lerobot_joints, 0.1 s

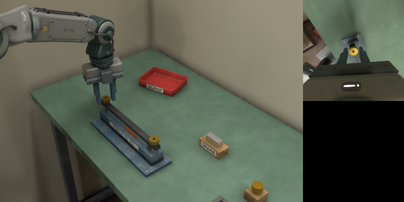R joints -40 40 -41 82 27 68 118, 616 138 94, -1 0 -100, 84 -54 0, 36. Torso joints 394. Camera -74 -520 730, 67 47 -57, 56 -82 -2
{"j1.pos": -39.6, "j2.pos": 39.9, "j3.pos": -40.9, "j4.pos": 82.4, "j5.pos": 26.8, "j6.pos": 68.2, "j7.pos": 118.1, "grip.pos": 32, "t1.pos": 394.4}

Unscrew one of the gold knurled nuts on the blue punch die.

{"j1.pos": -43.1, "j2.pos": 42.1, "j3.pos": -47.7, "j4.pos": 82.3, "j5.pos": 31.9, "j6.pos": 70.1, "j7.pos": 141.2, "grip.pos": 32, "t1.pos": 393.3}
